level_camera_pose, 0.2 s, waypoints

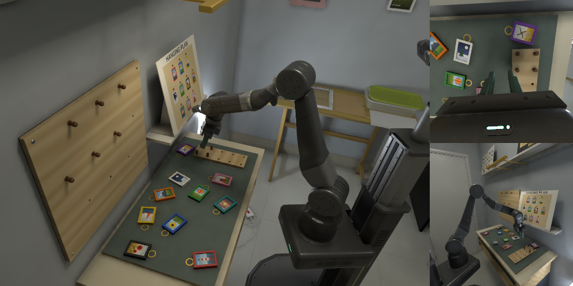R 0 818 1112, -24 97 3, 23 3 97, 29. Base. Camera 953, 3 59 81, 100 -6 0
R500704528476597503523503597029 B500500500

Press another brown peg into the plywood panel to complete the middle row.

R503712536490599501528501596029
